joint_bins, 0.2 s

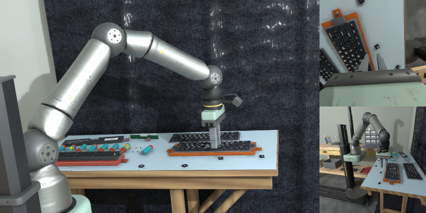R joints 28 43 -23 83 19 58 45, 483 -403 49, 0 0 -100, -99 17 0, 24. Torso joints 453. Camera -1032 -644 548, 94 26 -23, 24 -96 -10

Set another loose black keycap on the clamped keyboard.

140 126 139 130 119 125 78 56 128
